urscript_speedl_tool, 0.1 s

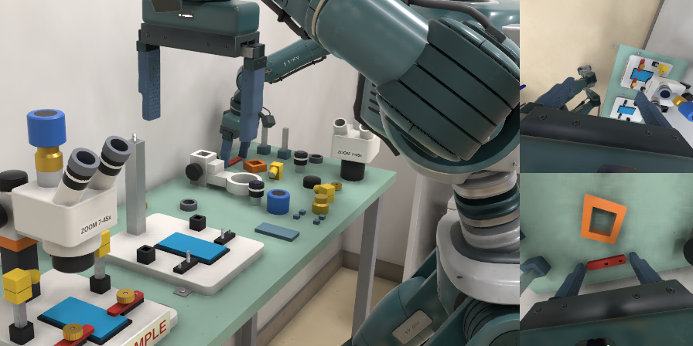R -41 544 1569, -15 99 8, -49 0 -87, 80. L -56 189 668, -1 100 1, -87 -1 48, 110. Base. Camera 541, 2 35 94, 100 -4 0

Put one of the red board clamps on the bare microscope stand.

speedl(in_tool([0.003, 0.001, 0.009, 0.00, 0.00, 0.00]), a=5) # right
rq_move(163) # right
speedl(in_tool([0.000, 0.000, 0.000, 0.00, 0.00, 0.00]), a=5) # left
rq_move(0) # left
set_base([0.000, 0.000, 0.00])
